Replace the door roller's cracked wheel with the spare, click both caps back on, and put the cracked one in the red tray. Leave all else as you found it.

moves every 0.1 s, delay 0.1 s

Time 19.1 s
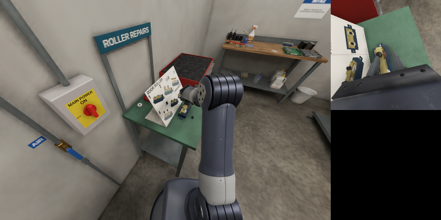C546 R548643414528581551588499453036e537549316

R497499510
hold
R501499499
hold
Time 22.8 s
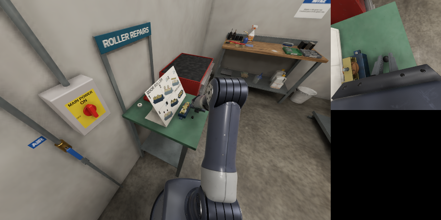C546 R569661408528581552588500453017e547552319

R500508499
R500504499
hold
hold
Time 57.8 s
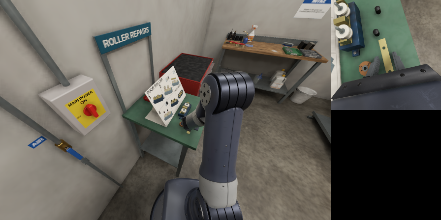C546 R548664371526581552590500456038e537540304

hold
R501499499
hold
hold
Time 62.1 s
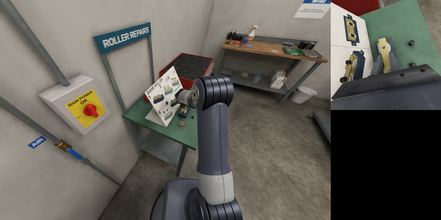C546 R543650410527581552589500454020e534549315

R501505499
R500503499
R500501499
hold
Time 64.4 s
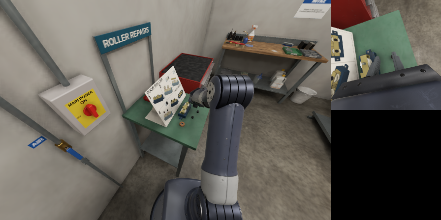C546 R567649408527581552589500454035e546548314

R506512498
hold
R500499499
hold
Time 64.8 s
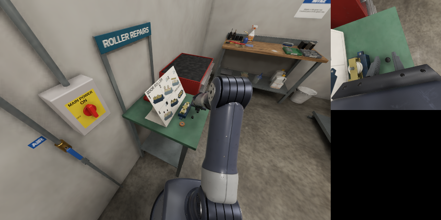C546 R569654408527581552589500454035e547549316

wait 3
R500508499
R500517499
R500519499
R500515499
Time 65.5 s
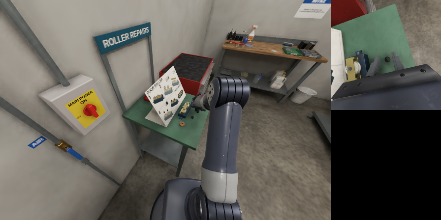C546 R569659408527581552589500453035e547552319

R500509499
R500505499
hold
R501500499
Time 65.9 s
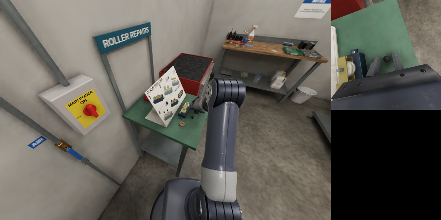C546 R569663408527581552589500453035e548554320

R501500499
hold
hold
hold
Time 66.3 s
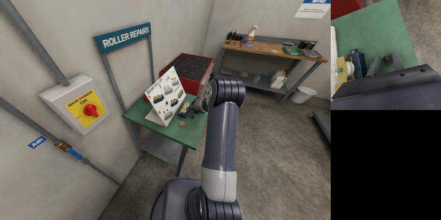C546 R569663408527581552589500454035e548554321

R500499499500500500464
hold
hold
hold
hold
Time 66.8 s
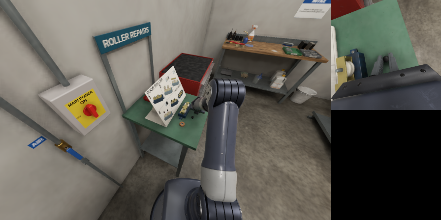C546 R569663408527581552589500454017e548554321

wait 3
R500494499
R500490499
R500489499
R500489499
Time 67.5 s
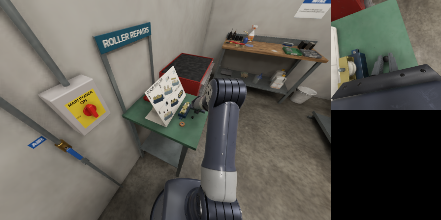C546 R569661408527581552589500453017e547553320

R499484500
R496478501
R493469502
R490464504
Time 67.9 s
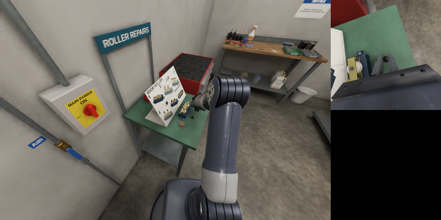C546 R568653408527581552589500453017e546548315

R480470509
R469484514
R464496517
R465502516
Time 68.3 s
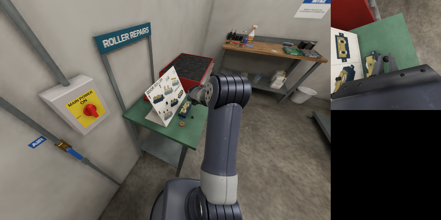C546 R558643413527581552589500453017e541548315

R472505512
R482506507
R492503503
hold
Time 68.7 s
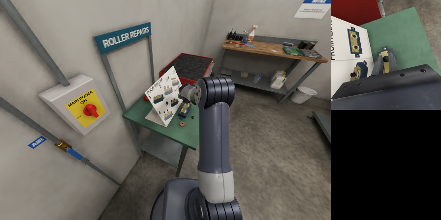C546 R547645418527581552589500454017e536551318

R501499499
hold
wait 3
R501502500
R501504500
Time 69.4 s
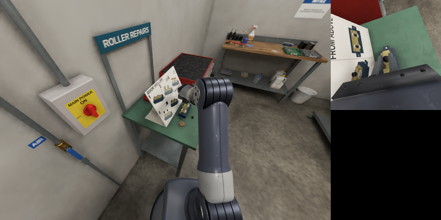C546 R547646419527581552589500454017e536551318

R501504500
R501504499
R500504499
R500503499
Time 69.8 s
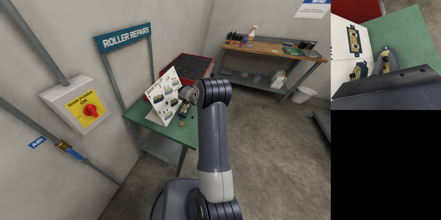C546 R547648419527581552589500453017e536552319

hold
hold
hold
R500502499
R500504499
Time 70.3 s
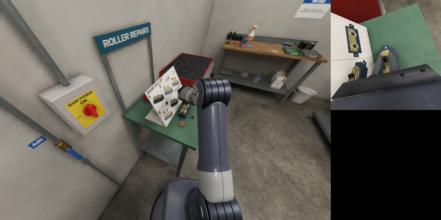C546 R547649419527581552589500454017e536553320

R500505500
R500504500
R500504499
R500505499500500500500
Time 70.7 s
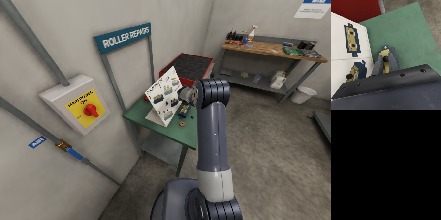C545 R547650419527581552589500453017e536553321

hold
R500503499
R500501500
R500500500
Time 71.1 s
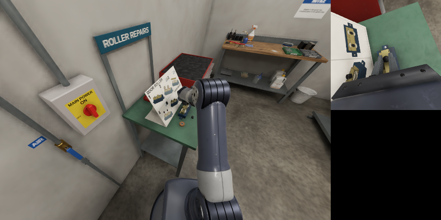C546 R547650419527581552588500453017e536553320

R500499500
R500498500
hold
R500497500
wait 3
R500497500500500500515
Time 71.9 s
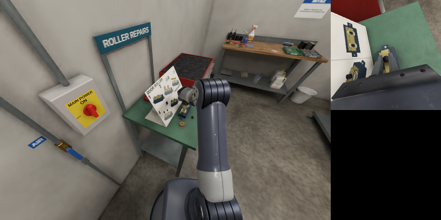C546 R547650419527581551588500453017e536553320

R500497500500500500509
hold
hold
hold
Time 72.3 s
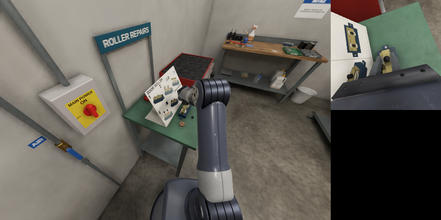C546 R547650419527581551588500453026e536553320

hold
R501491499
R501484497
R504482488501500500503
R508486477500500500510
R512491465
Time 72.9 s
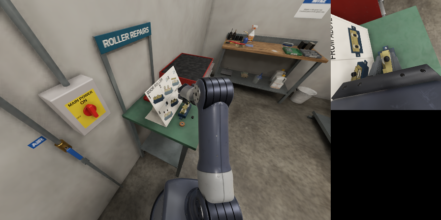C546 R548644416527581552588500453033e537548314

R515500456
R516512455
R514521461
R509525474
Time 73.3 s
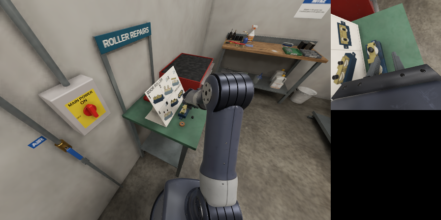C545 R553645400527581552589500454036e540542307

R505523485
R502513494
hold
R500499499
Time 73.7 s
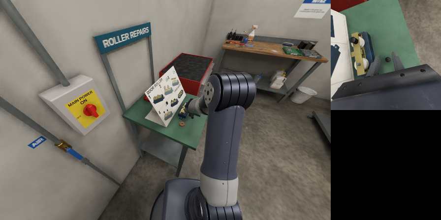C546 R556654393527581551588500453036e541542308

hold
hold
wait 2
R501508499501500500500
R501517500
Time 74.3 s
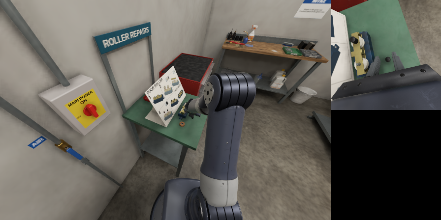C546 R555655393527581552588500453036e540543309

R501519500
R500515499
R500510499
R500506499
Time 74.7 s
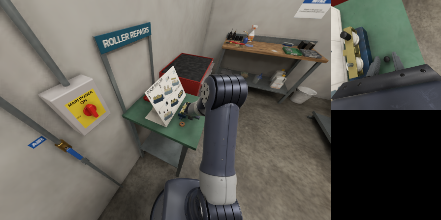C546 R555662393527581552588500453036e540546313

hold
hold
hold
R501500499500500500464
hold
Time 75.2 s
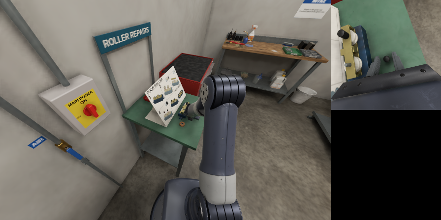C546 R555663393527581552588500453035e540547314

hold
hold
hold
hold
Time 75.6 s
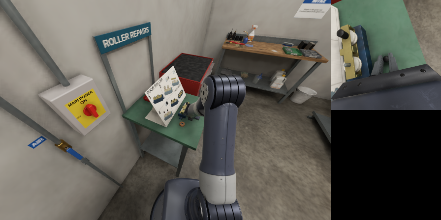C546 R555663393527581552588500453017e540547314

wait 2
R500494499
R500490499
R500489499
R500489500
R499482500
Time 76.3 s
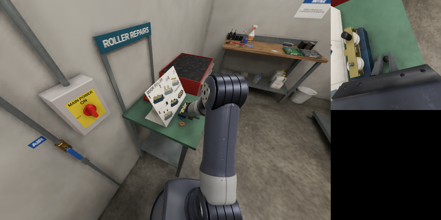C546 R555660393527581552588500453017e540545311

R496474501
R492465504
R486461508
R474475515
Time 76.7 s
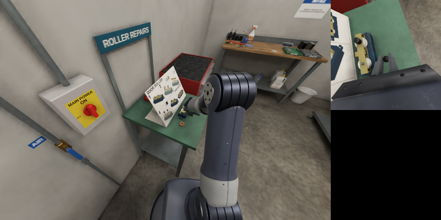C546 R554649394527581552588500453017e540541305

R465492520
R469504518
R480507512
R491505506
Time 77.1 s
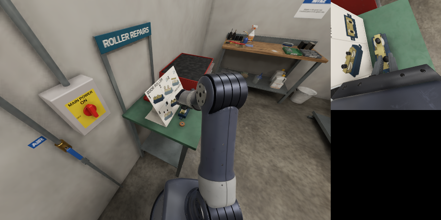C546 R540644402527581552588500453017e533543308

hold
R500499499
hold
hold
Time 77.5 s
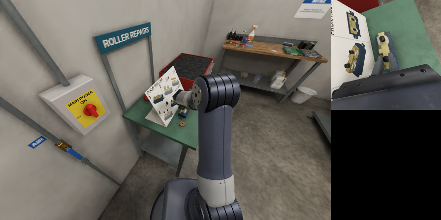C546 R538645403527581552588500453017e533544309

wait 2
R500502499
R500505499
R501505499
R501504499
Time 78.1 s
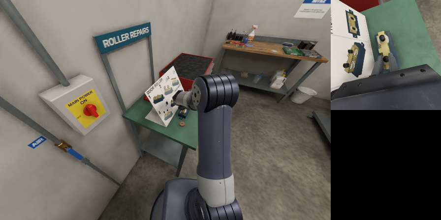C546 R538647403527581552589500453017e533544309

R501503499
R501503499
hold
hold
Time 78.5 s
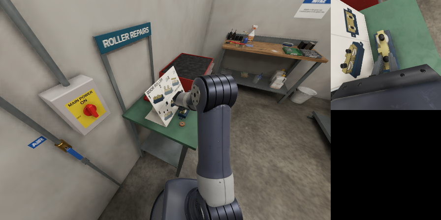C546 R539648403527581552588500453017e533545310

hold
R500502499
R500504499
R500505499
R500504499
